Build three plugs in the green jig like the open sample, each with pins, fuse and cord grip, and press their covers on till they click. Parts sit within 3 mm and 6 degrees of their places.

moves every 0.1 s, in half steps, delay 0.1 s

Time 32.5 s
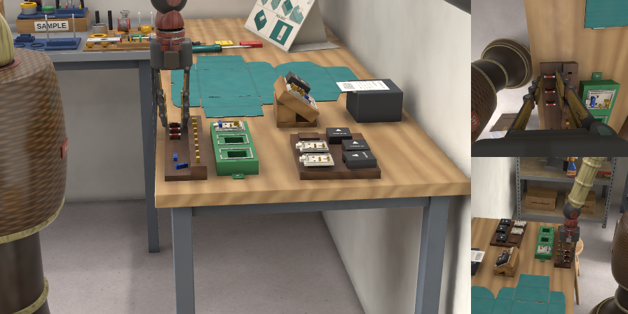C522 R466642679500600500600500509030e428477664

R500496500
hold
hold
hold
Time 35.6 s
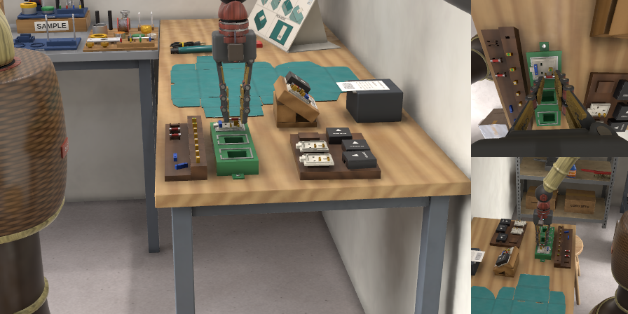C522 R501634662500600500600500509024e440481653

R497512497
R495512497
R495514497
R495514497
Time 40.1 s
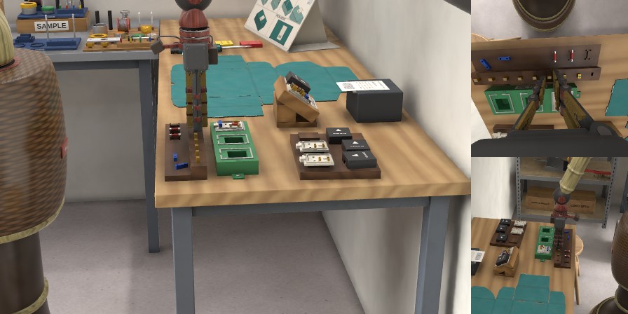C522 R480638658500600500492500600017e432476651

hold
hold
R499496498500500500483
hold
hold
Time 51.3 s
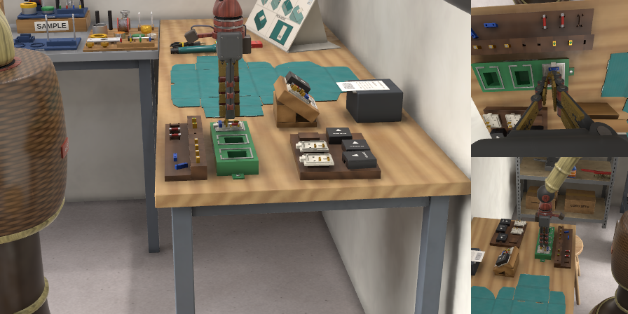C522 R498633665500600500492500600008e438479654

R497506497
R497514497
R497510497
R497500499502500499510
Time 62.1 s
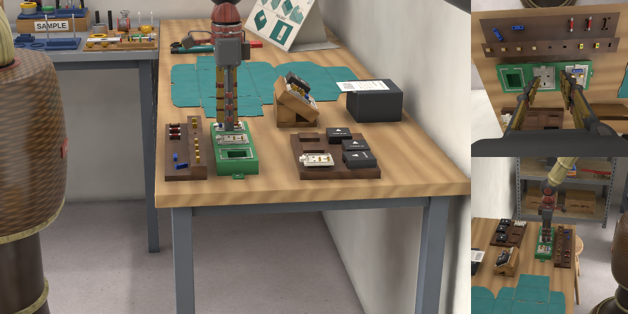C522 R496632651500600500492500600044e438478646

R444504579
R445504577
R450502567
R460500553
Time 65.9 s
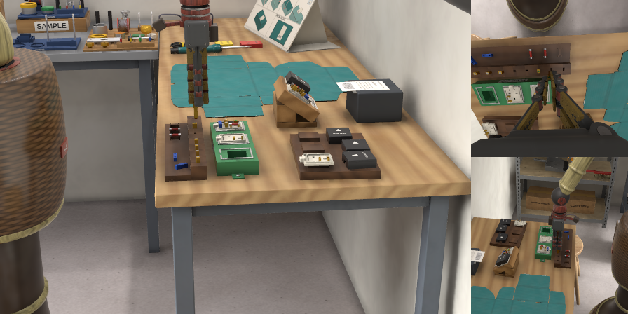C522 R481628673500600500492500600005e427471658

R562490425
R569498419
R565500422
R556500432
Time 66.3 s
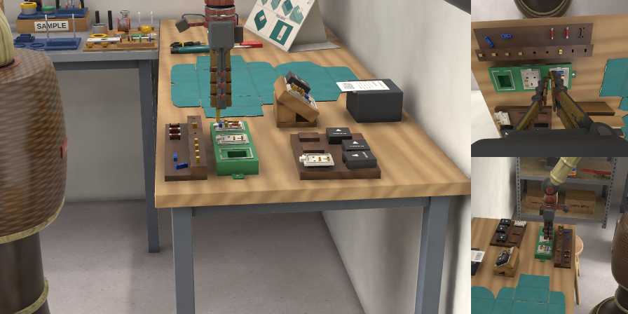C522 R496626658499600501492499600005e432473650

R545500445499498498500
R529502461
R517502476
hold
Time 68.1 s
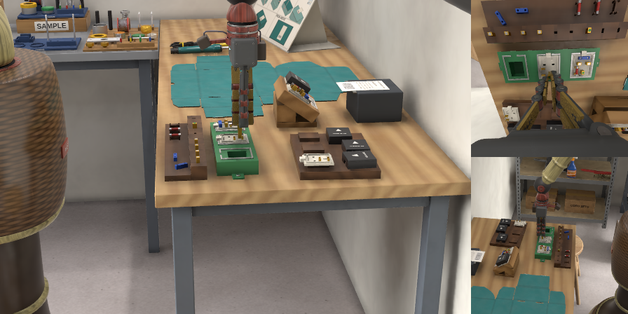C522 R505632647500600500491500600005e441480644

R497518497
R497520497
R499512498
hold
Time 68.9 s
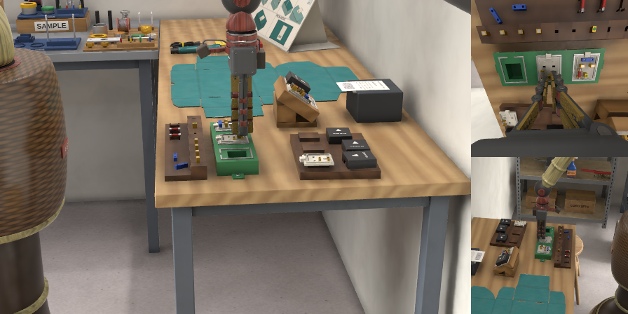C522 R505637647500600500491500600005e444483644

hold
hold
hold
hold
R499492498
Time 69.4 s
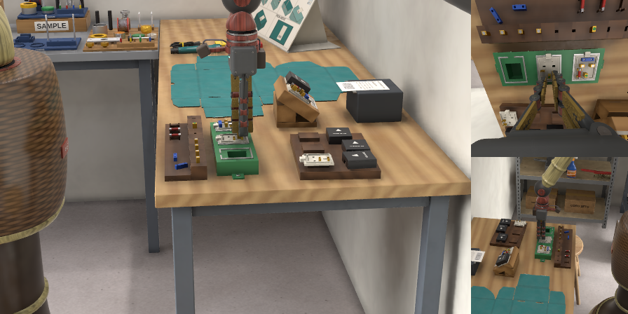C522 R505637647500600500491500600012e443483644

R497486497500504500500
R485478492500524500500
R470474486500546500500
R455482479500560500500
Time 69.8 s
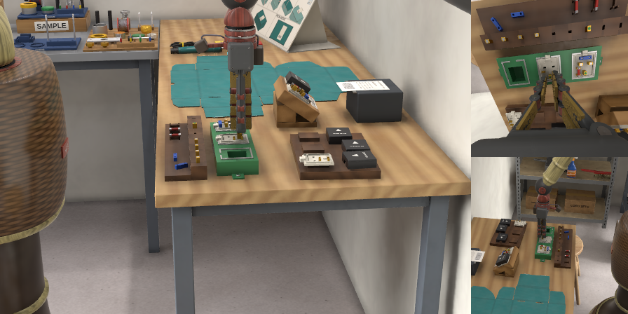C522 R504634646500600500504500600012e442481644

R445494474500568500500
R438502472500572500500
R438502472500574500500
R440502471501574502500
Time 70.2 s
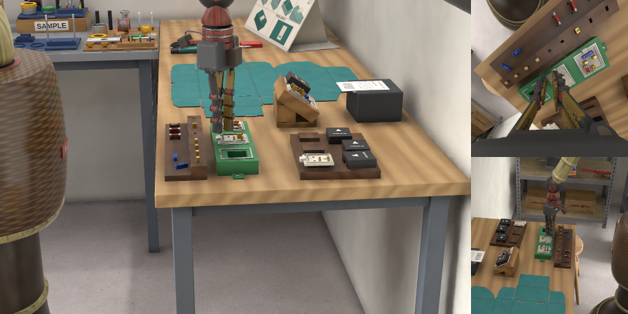C522 R492633640501600500553500585012e435476641

R440502471501572502500
R441502473500572500500
R441502475500570500500
R446504477500562500500
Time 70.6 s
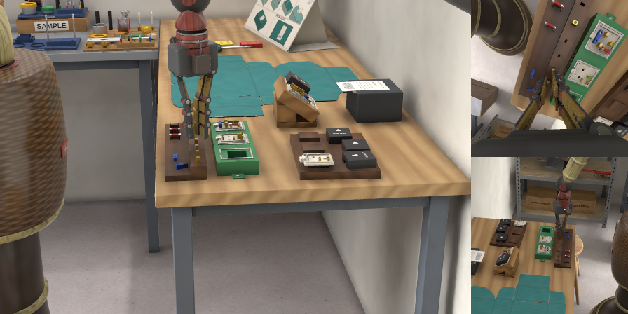C522 R479634634501600500590500544012e430473638

R458504480500552500500
R472504486500536500500
R480502492501522502500
hold
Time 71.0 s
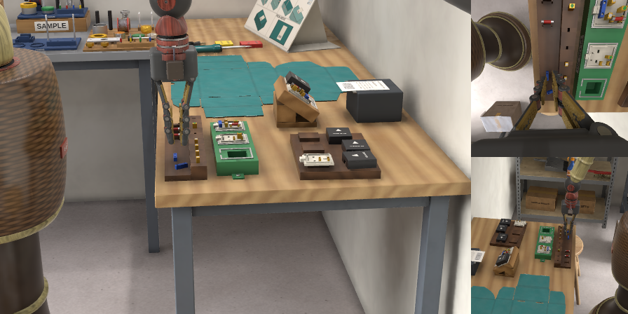C522 R471636631501600500599499511012e427472635

R497496497500502500500
hold
hold
R498498501
hold
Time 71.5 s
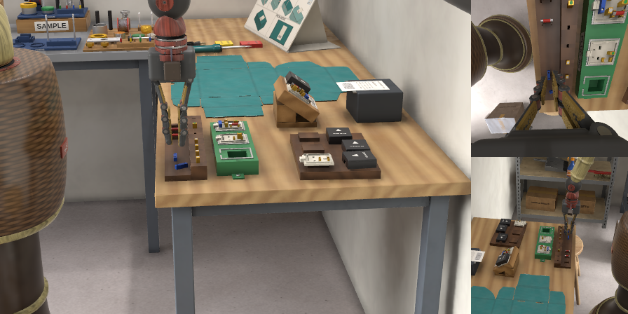C522 R470636630500600500600500509012e426472635

hold
hold
R497510499500502500500
R495522497
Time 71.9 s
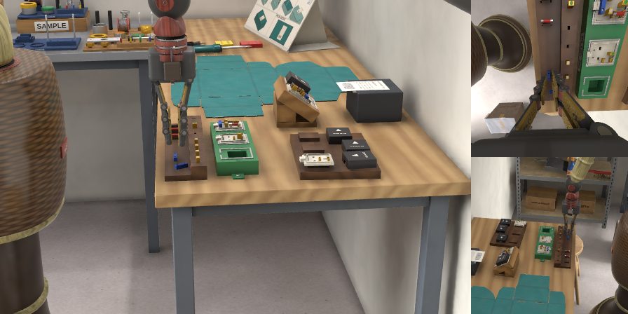C522 R471636630500600500600500509012e426472635

R495528497
R497526499
R498520501
R496512499
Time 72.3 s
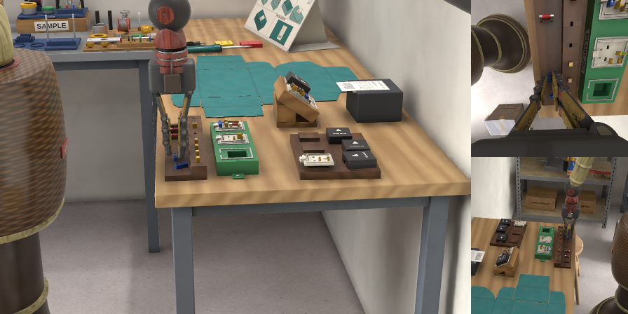C522 R470642630500600500600500508012e431476634

R497504499
hold
hold
R500496500500500500488
hold
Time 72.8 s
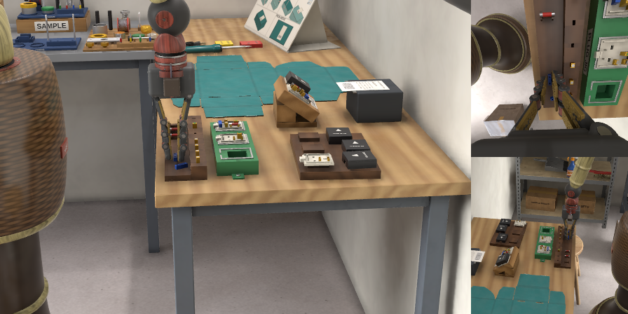C522 R470644630500600500600500508012e432478634

hold
hold
hold
hold
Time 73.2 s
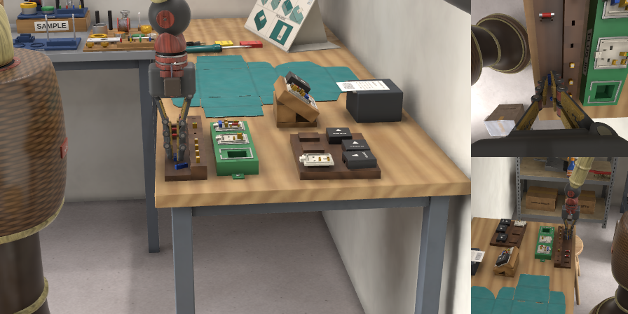C522 R470644630500600500600500508007e432478634

hold
hold
hold
hold
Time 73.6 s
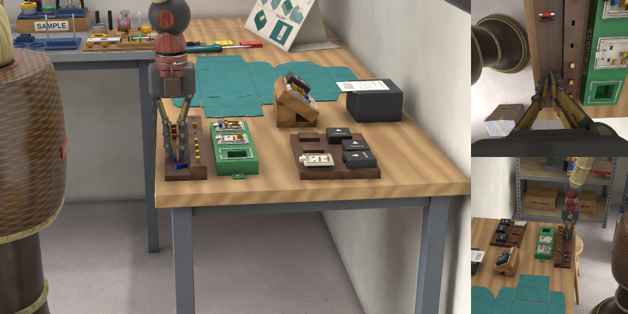C522 R470644630500600500600500508006e432478634

R497486499
R497472499
R497460499
R498458501
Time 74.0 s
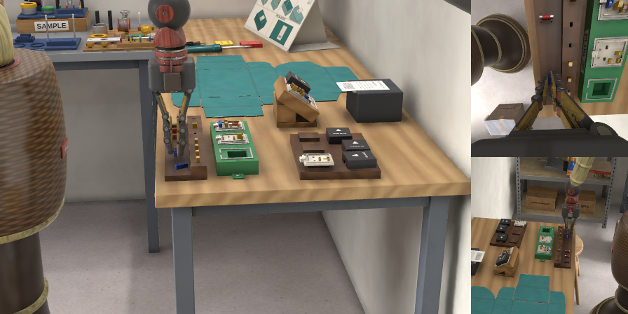C522 R470640630500600500600500508006e430476634

R513460506
R528470514
R548484525
R563496532
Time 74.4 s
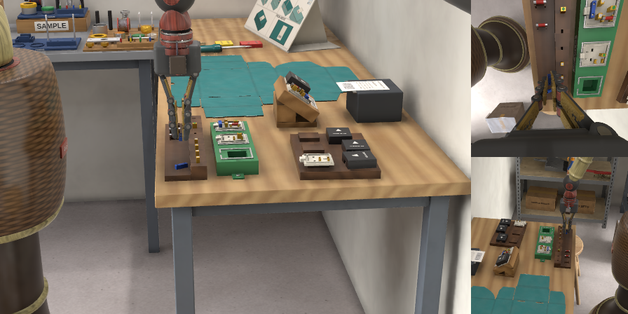C522 R474633632500600500600500508006e426471636

R570500536500498500500
R568502535
R555502528
R541500523
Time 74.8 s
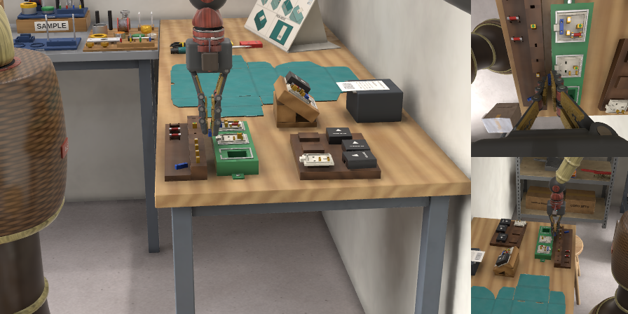C522 R488634639499600499600501509006e434475640

R525498513
R515498508
R507496502
hold
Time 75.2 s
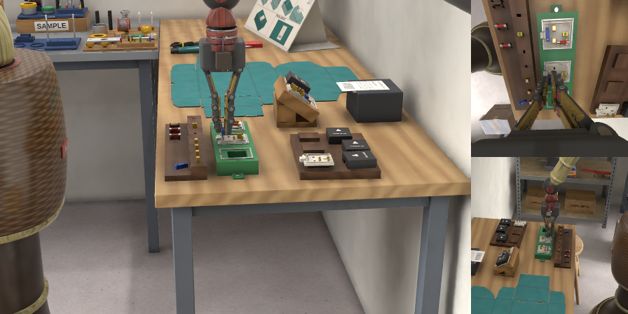C522 R495634643499600500600501509006e437478642

hold
hold
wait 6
R496504508
R492512515
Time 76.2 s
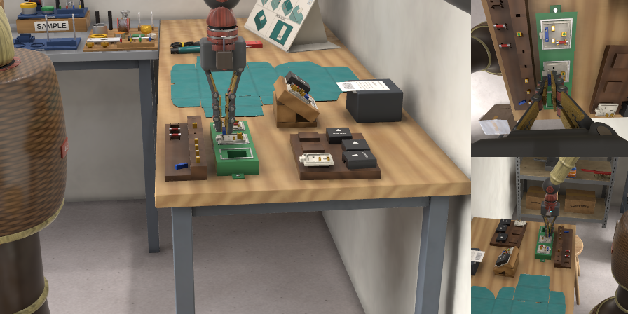C522 R495634643500600500600500509006e437478642

R493514511
R497510503
R497508499
R497506499
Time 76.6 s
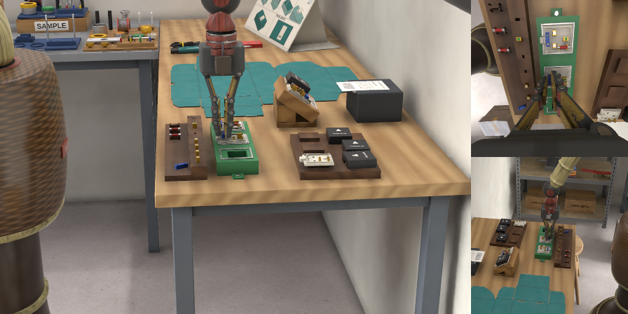C522 R495637646500600500600500509006e439479644

R497502499
hold
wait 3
R499496498500500500510
R499496498500500500506
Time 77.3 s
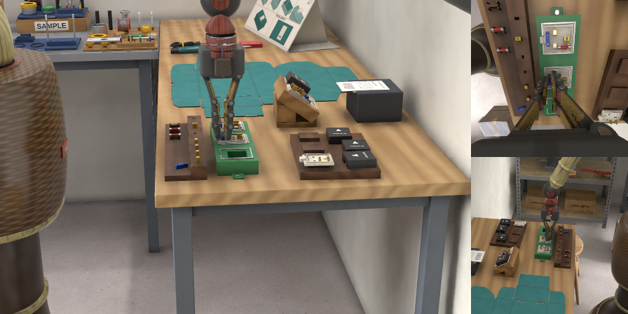C522 R494638646500600500600500509006e439480644

hold
hold
hold
hold
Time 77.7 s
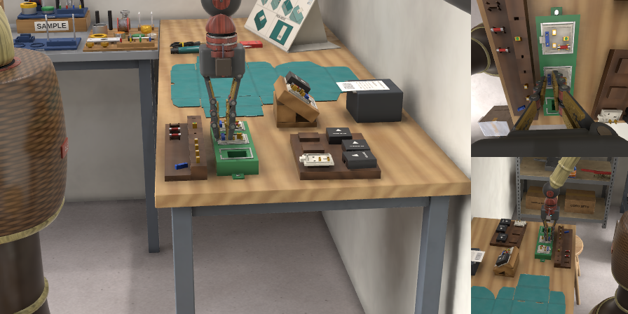C522 R495638646500600500600500509012e439480644

R497498499
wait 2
R497486499
R494474500500500500518
R485468511
R468472525
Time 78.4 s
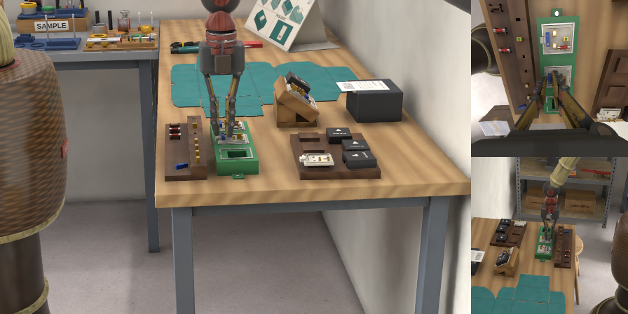C522 R494636646500600500600500509013e438478644

R446484542
R430498556
R422506563
R425506562502500499500
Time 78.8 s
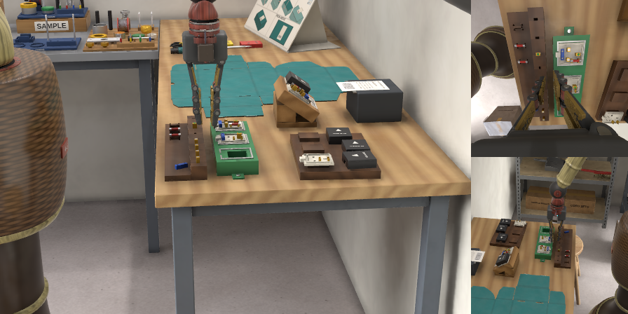C522 R484633655500600499600500509022e431474649

R435506552
R448504540
R462504527
R478504516
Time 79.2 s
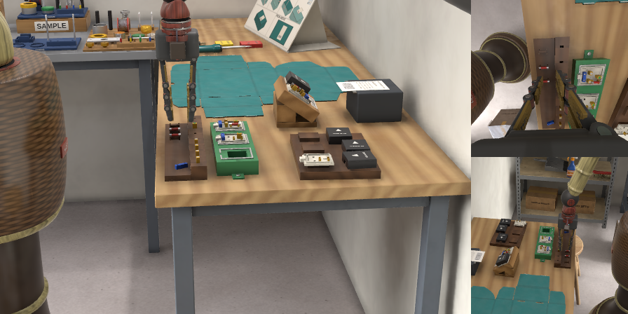C522 R469635666501600499600499509030e425472656

R492500507
hold
hold
hold
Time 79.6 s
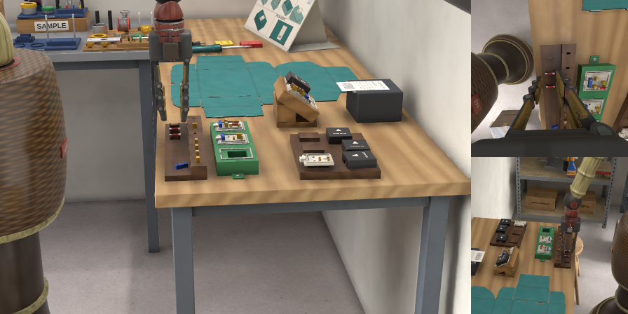C522 R467635669500600500600500509030e424472657

hold
R499514498
R499530496
R499532496
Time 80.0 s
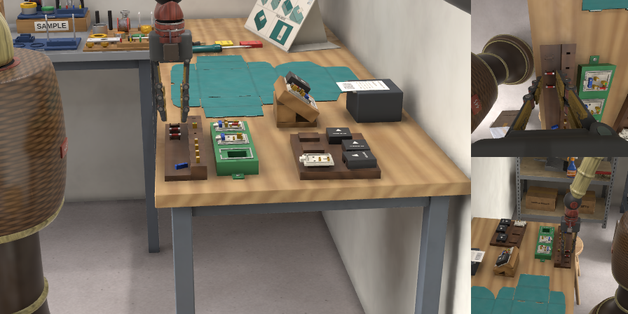C522 R467637669500600500600500509030e425473657

R499522498
R497510499
hold
hold
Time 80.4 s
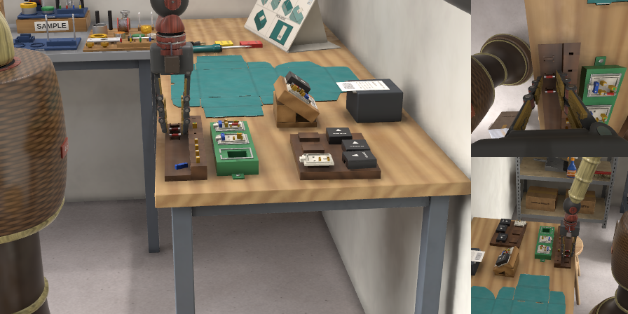C522 R467643669500600500600500509030e429477658

R497496499500502500469
R499498498
R499498498
hold
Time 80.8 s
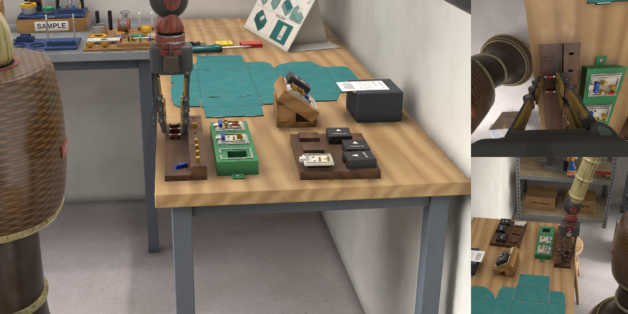C522 R467642669500600500600500508030e429477658

hold
hold
hold
hold
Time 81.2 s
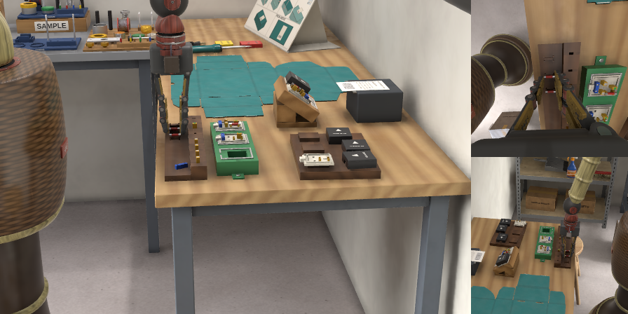C522 R467643669500600500600500508024e429477658

hold
hold
R497472499
R501450496
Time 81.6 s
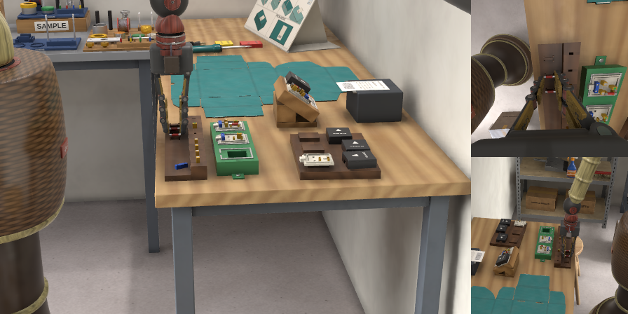C522 R467643669500600500600500508023e429477658

R513450487
R527466474
R552482458500498500500
R568496444
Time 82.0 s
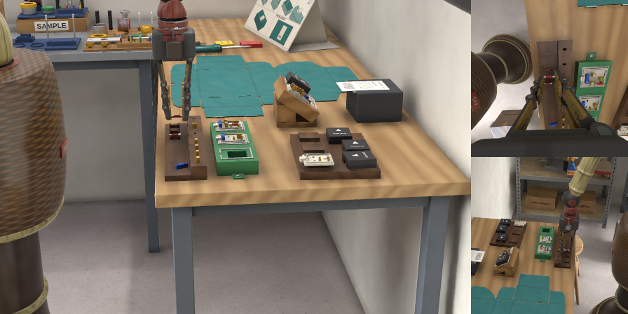C522 R469634667500600500600500508023e425471655

R577502438
R577502438
R573500439
R569500440
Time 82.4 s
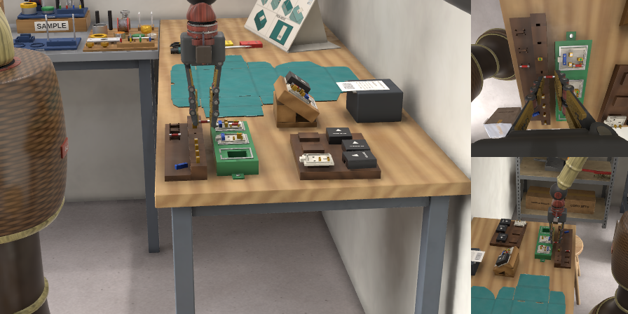C522 R486634654499600501600501509023e433475648

R561498449
R546500460
R531498473
R517498482
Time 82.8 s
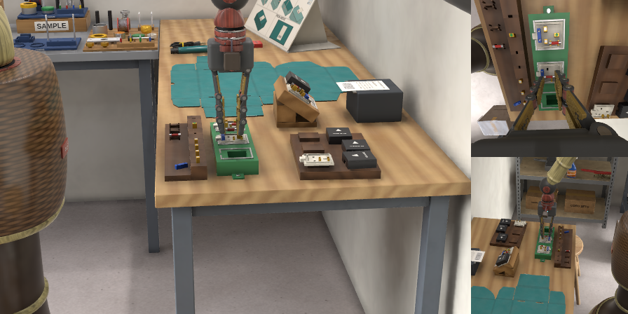C522 R500635643499600500600500509023e440480642

R508498491
hold
hold
hold
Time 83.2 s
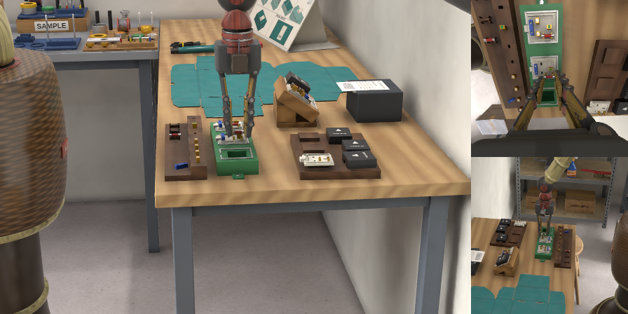C522 R503635641500600500600500509023e441481641

hold
R497496499
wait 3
R497502499
R496508499
R496512499
R497512499
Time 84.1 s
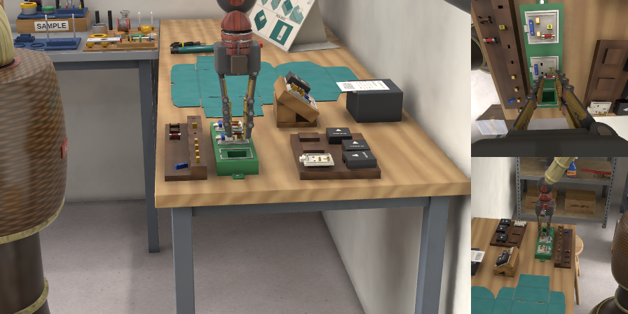C522 R503636641500600500600500509023e441481641

R497512499
R497514499
R497514499
hold
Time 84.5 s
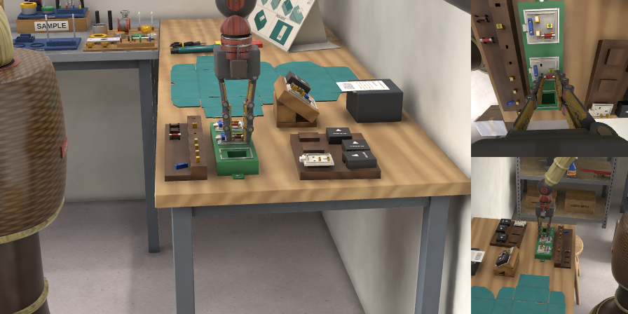C522 R503638641500600500600500509024e443483641

hold
R497504499
R497500499
R497498499
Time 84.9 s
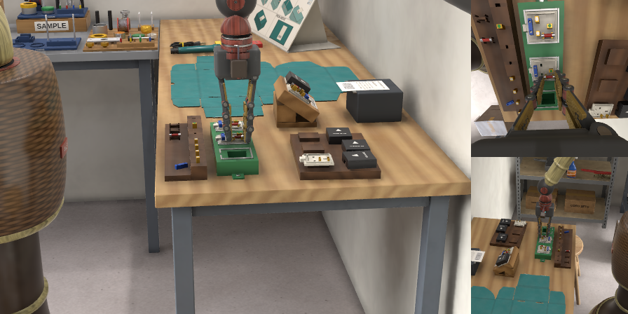C522 R503638641500600500600500509024e443483641

R496498499500500500510
R495498497500500500505
hold
R497498499
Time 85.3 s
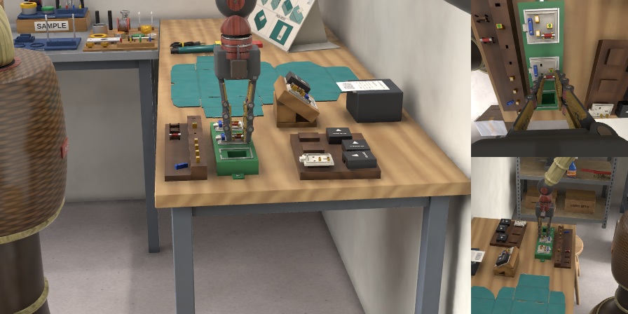C522 R503638641500600500600500509024e442483641

hold
hold
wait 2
R497488499
R497478499500496500488
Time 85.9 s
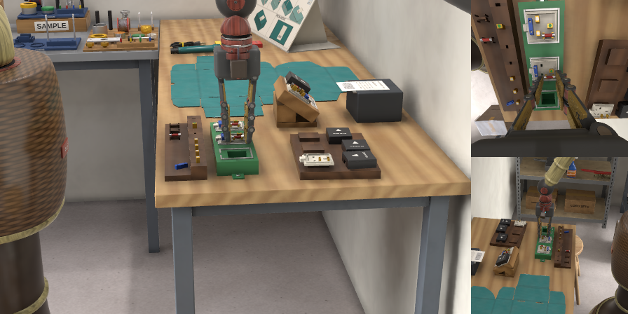C522 R502638641500600500600500509029e442483641

R491472499500474500500
R482476497500448500500
R474484498500436500500
R468490498500432500500
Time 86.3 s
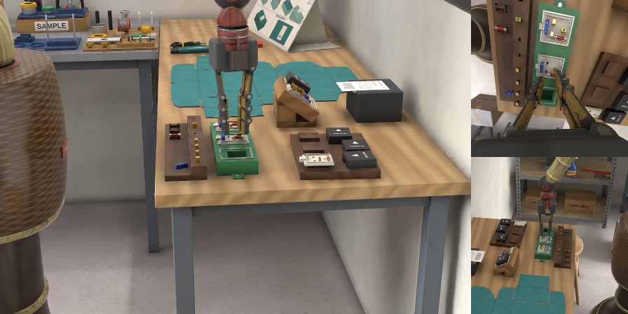C522 R501633641500600500596500529025e439479641

R466496498500430500500
R464500499500432500500
R464502499500432500500
R463500497500430500500
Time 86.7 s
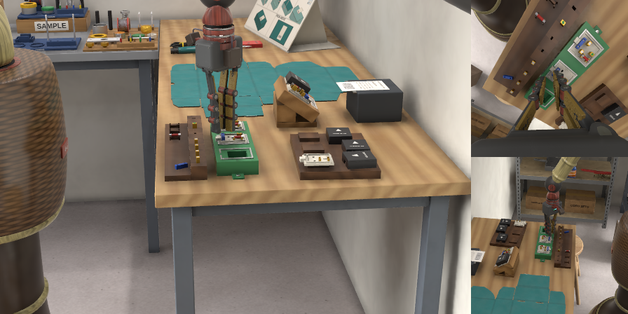C522 R493633641500600500564500577017e435476641

R465500496500430500500
R466500498500432500500
R468500498500438500500
R472500498498446501500
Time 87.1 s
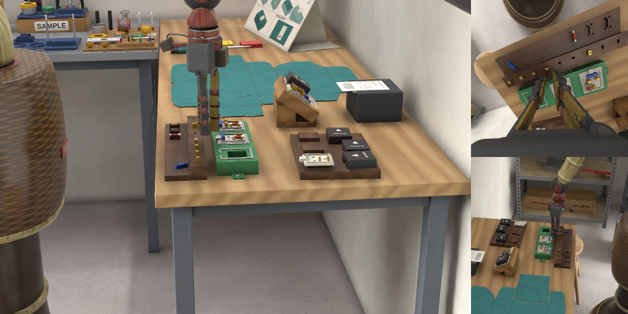C522 R485634640501600500517500598017e432475641

R480500498498462501500
R487498500500478500500
R493498498500490500500
hold
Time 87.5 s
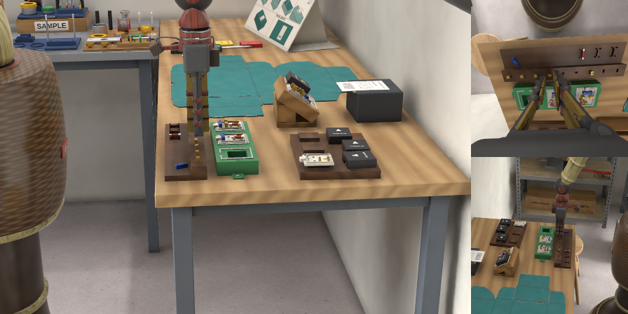C522 R482634640501600500492500600017e430474641

hold
hold
hold
R500508500
R500518500
